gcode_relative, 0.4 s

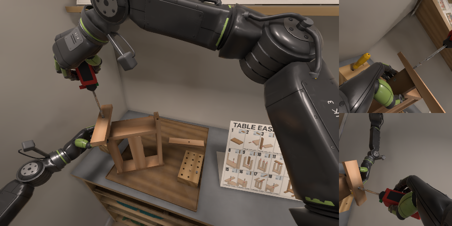R 524 131 490, 68 15 -71, -30 95 -8, 35, tips 13 21 124, 20 71 125, 4 71 125, -13 69 121, -28 68 109. L 515 139 253, 0 -100 0, -100 0 -1, 53, tips 15 -14 124, 21 -82 125, 3 -82 126, -12 -82 122, -27 -77 109. Base. Head -13 38. Camera 106 -18 639, 77 -17 -61, -22 -98 0

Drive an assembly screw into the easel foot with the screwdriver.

T1 G91 G1 X0.4 Y-0.5 Z-2.5 A0.0 B0.0 C0.0 S20.1
T1 M100 (thumb) 0.7 0.5 -0.9
T1 M100 (ring) -0.1 1.0 0.6
T2 G91 G1 X0.0 Y0.0 Z0.0 A0.0 B0.0 C0.0 S38.3
